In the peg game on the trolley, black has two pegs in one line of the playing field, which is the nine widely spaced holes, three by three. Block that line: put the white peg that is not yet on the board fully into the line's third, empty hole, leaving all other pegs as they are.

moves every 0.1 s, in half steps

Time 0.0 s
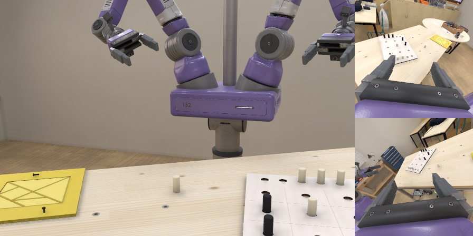C512 R471511524561532427422538451094e465435605 L596517497436540435428498569094e606430564

R500500500500500500496
R502504495
R505510485502502504492
R510518468504506505500
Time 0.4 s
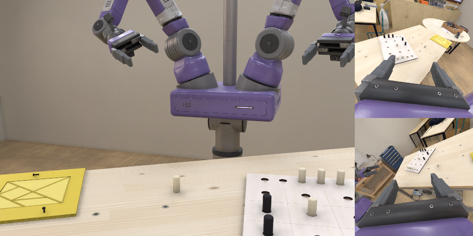C512 R471512522560533427421537452086e465435604 L596517497436540435428498569094e606430564

R519528451506508508496
R523538436507510512500
R527546424508512514496
R528552417509514516500
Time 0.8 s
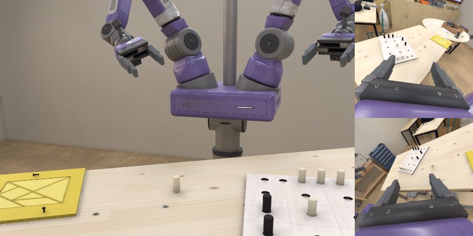C512 R477521507551542425414533460078e462437598 L596517497436540435428498569094e606430564

R529554414509514516496
R529554412511514515500
R527554413511516515496
R526554416509516516500
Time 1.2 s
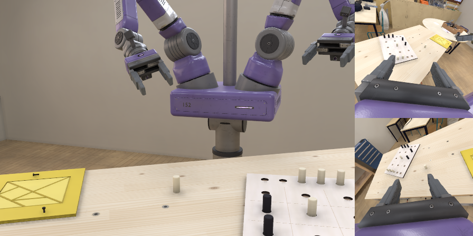C512 R483532489538552424408526472070e457443583 L596517497436540435428498569094e606430564

R526558418510514518496
R526560418511514517500
R524560416511514515496
R522560417509516516500
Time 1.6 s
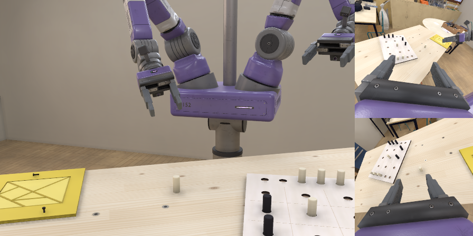C512 R488545472525562425403517482062e462449563 L596517497436540435428498569094e606429564

R520562418510516518496e604524396
R516564420510514518500e622530402
R515564420509514516496e626542411
R510560431506514515500e615550426
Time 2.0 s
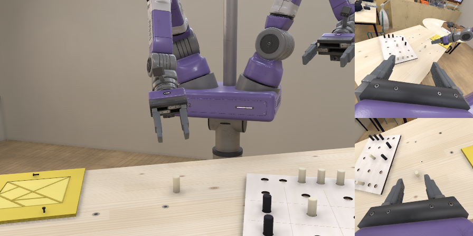C512 R492559455510569428401507492054e485456542 L596517497436540435428498569094e606430564

R507554443505512513496e598550444
R500542459505510511500e573544461
R499528472503506507500e546532476
R498516486500504504500
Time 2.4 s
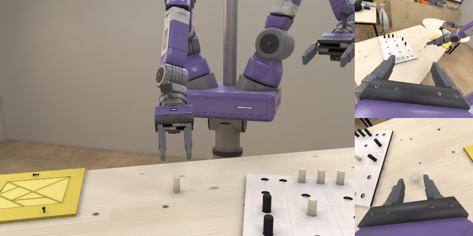C512 R493568447502572430400501498050e499465533 L596517497436540435428498569094e606430564

R497506493
R498502496
Re510502498
hold
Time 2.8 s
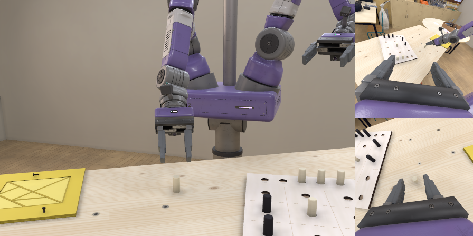C512 R493568447501571430400500499050e502467532 L596517497436540435428498569094e606430564

R500500500
hold
hold
R500502500
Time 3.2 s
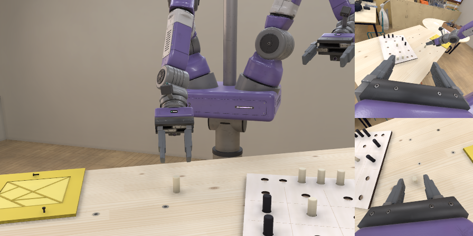C512 R492568447501571430400500499050e503467532 L596517497436540435428498569094e606429564

R501506497
R500514494e508514492
R499526487e512528486
R500534480e509538481
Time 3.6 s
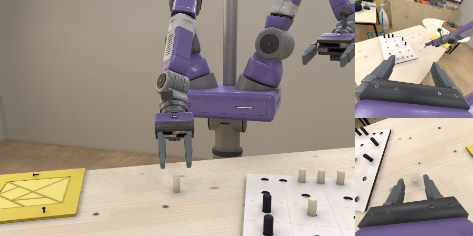C512 R493572445501571430400500499050e504470531 L596517497436540435428498569094e606430564

R499540477e502542480
R499538477500500500485
R501528482
R502516488
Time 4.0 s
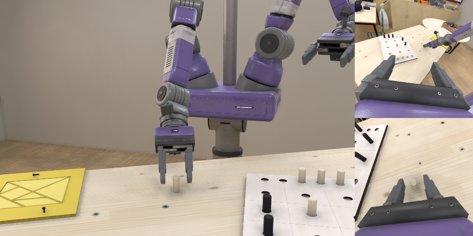C512 R492579440501571430400500499050e504478527 L596517497436540435428498569094e606429564

R500506494
hold
R500500500
R501500502500500500465
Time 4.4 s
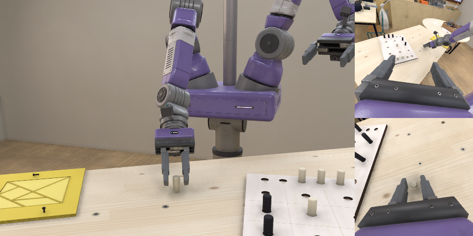C512 R492580440501571430400500499035e503479527 L596517497436540435428498569094e606429564

hold
R500500500
hold
hold
hold
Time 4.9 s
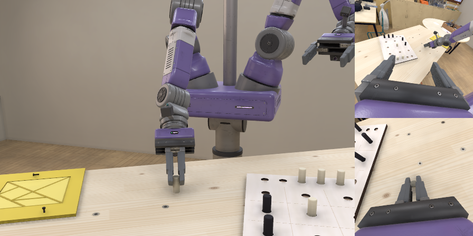C512 R492580440501571430400500499015e504479527 L596517497436540435428498569094e606429564

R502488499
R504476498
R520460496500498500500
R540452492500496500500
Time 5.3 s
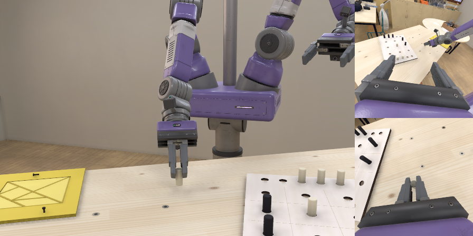C512 R495574439502571430400500498015e504476528 L596517497436540435428498569094e606429564

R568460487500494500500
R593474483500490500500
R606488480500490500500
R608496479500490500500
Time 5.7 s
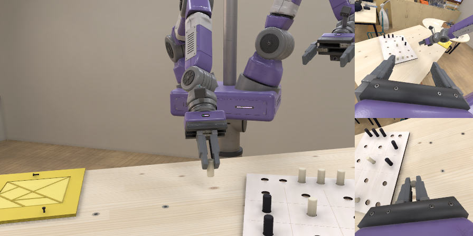C512 R515569436506571430400500491013e511473530 L596517497436540435428498569094e606429564

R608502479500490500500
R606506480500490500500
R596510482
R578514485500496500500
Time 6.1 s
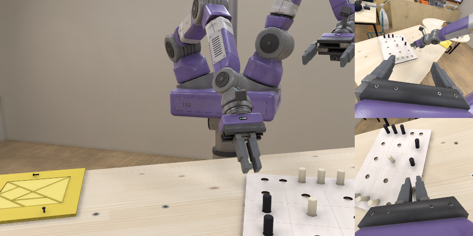C512 R536570431510572431401500486015e521479529 L596517497436540435428498569094e606429564

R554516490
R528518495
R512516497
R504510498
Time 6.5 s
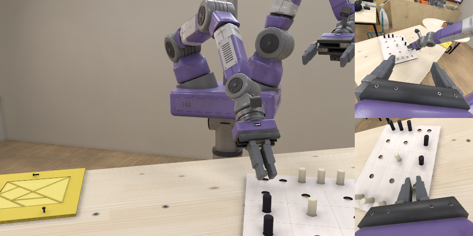C512 R542574430511572431401500485015e526484528 L596517497436540435428498569094e606429564

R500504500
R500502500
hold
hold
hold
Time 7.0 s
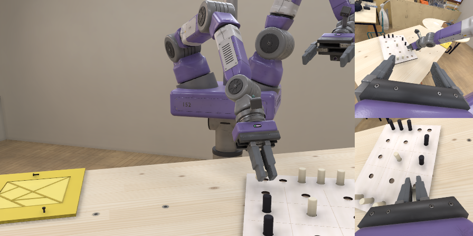C512 R542574430511571431401500485015e526485528 L596517497436540435428498569094e606429564

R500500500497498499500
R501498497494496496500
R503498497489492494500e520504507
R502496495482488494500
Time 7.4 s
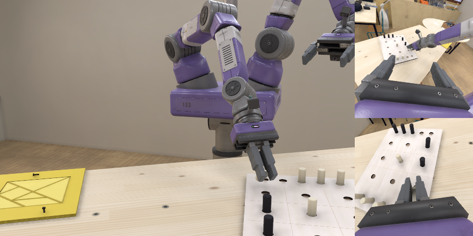C512 R542574430516567427402502480015e527485529 L596517497436540435428498569094e606429564

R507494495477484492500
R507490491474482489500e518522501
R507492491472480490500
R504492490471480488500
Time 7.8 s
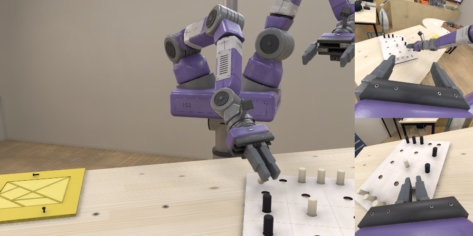C512 R544572428531550419406503466015e532490529 L596517497436540435428498569094e606430564

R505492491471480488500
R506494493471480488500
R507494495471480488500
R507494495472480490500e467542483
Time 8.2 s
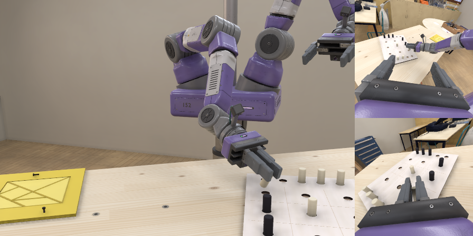C512 R545571427546530417412503452015e529498527 L596517497436540435428498569094e606430564

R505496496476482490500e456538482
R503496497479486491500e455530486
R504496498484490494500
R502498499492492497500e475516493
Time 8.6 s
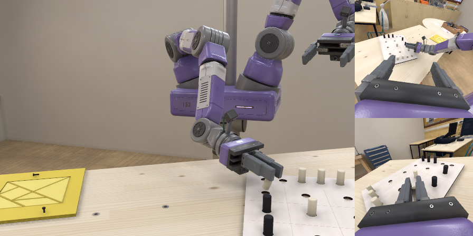C512 R546570426555517418417500445015e521504524 L596517497436540435428498569094e606429563

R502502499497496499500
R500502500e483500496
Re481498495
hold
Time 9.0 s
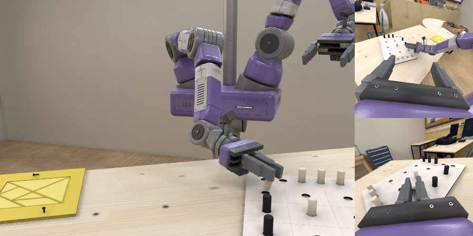C512 R546571426556515419418500443015e517505523 L596517497436540435428498569094e606429564

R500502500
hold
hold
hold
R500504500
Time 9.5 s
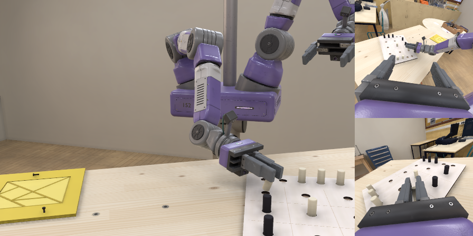C512 R546570426556515419418500443015e517505523 L596517497436540435428498569094e606430564

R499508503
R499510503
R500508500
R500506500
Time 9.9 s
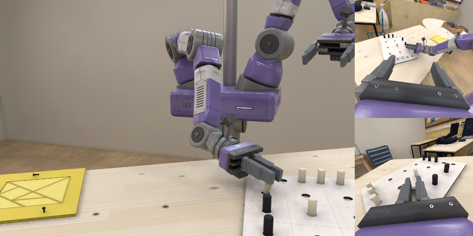C512 R546572426556515419418500443015e516506523 L596517497436540435428498569094e606430564

R500506500e488504496
R500506500e484502498
Re488504496
R500504500
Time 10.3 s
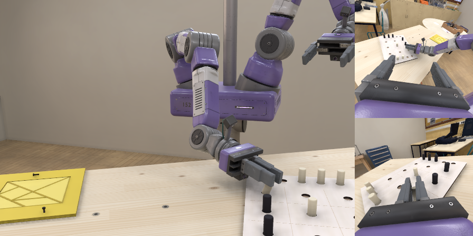C512 R546573426556515419418500443015e514507523 L596517497436540435428498569094e606430564

hold
hold
R501500502500500500507
hold
R499502503
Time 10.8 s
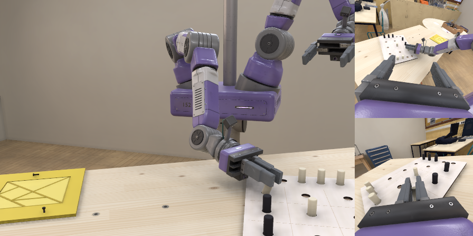C512 R546573426556515419418500443015e514507523 L596517497436540435428498569094e606430564

R497502503
R494502507
R493502509
R493502509500500500507
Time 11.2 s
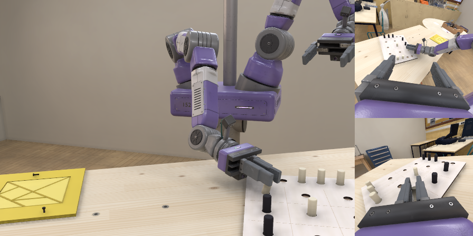C512 R545573427556515419418500443016e514506523 L596517497436540435428498569094e606430564

R493504509
R495506509
R494508507
R496508506
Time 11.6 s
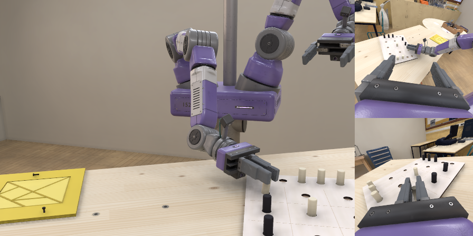C512 R545573428556514418418500443016e513506522 L596517497436540435428498569094e606430564

hold
hold
R498504501
R502502499
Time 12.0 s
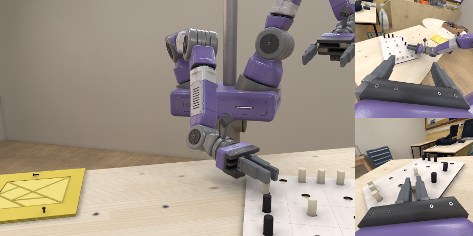C512 R544573429556514419418500443015e513505522 L596517497436540435428498569094e606430564

R501500497
R503500497
R501502497
R502504499
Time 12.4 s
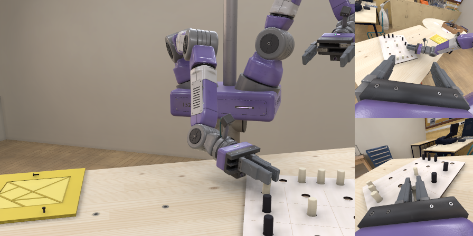C512 R545573428556515419418500443015e513505522 L596517497436540435428498569094e606430564

R500504500
R500504500
R498504501
R497504503
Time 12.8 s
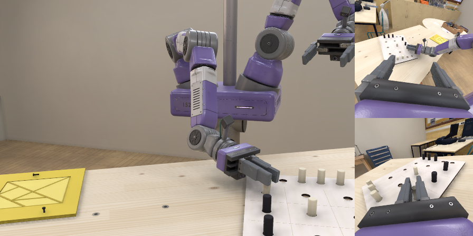C512 R545573428556514419418500443015e513506522 L596517497436540435428498569094e606430564

R496504506
R496504506
R497504503
hold
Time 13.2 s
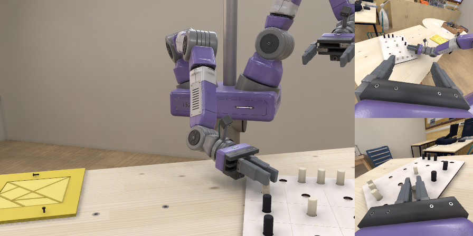C512 R544574429556514419418500443016e513506522 L596517497436540435428498569094e606430564

hold
R498504501501500502520
hold
hold
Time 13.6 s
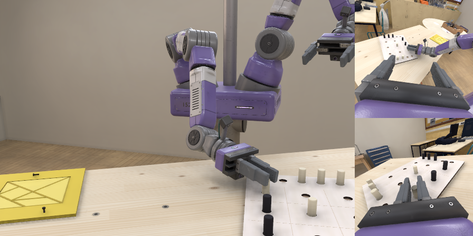C512 R544574429556515419418500443027e513506522 L596517497436540435428498569094e606430564

R500502500
hold
hold
R500494500500500500529
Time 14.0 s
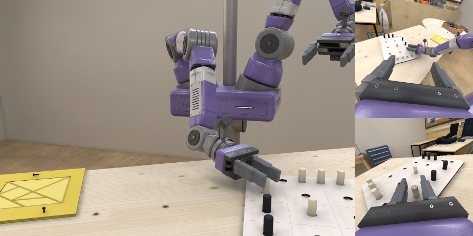C512 R544574429556515419418500443043e513506522 L596517497436540435428498569094e606430564

R497486503
R495476509503500501540
R492466512508502503530
R487460516515502509500
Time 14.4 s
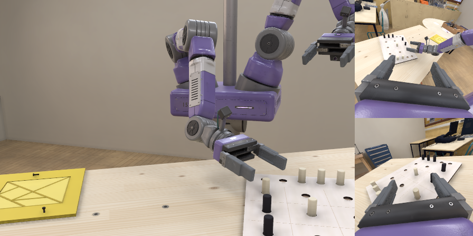C512 R543568431555519419417500444094e513499523 L596517497436540435428498569094e606430564

R483456522523504514500
R481452527527506517500e516398528
R477452529527506519500e514402533
R477458529527504517500e505416533
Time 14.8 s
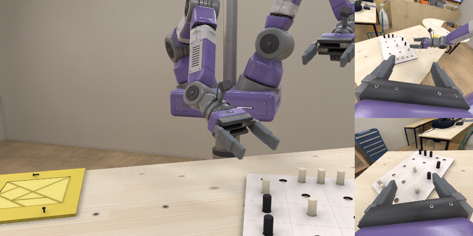C512 R538558437548541422415500447094e515478528 L596517497436540435428498569094e606430564

R480464524523504514500
R484474520518504512500
R488482514512502508500
R494490507506500504500
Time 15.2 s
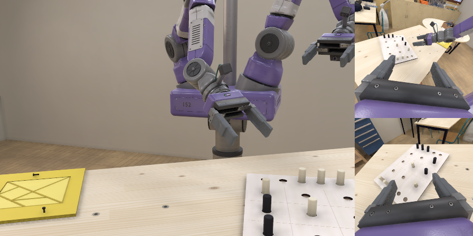C512 R535553441543553427414500449094e515467533 L596517497436540435428498569094e606429563

hold
R500500500
hold
hold
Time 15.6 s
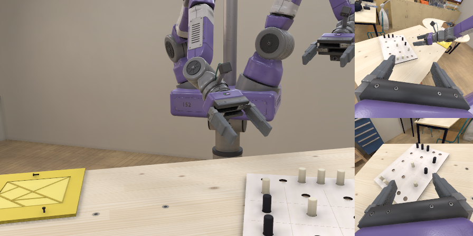C512 R535553441543553427414500449094e514466534 L596517497436540435428498569094e606429564

hold
hold
hold
hold
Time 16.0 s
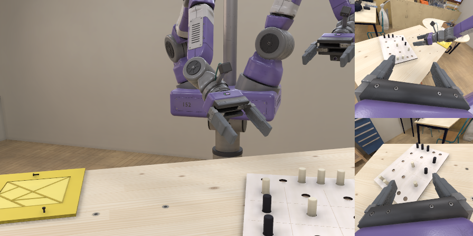C512 R535553441543553427414500449094e514466534 L596517497436540435428498569094e606429564

done
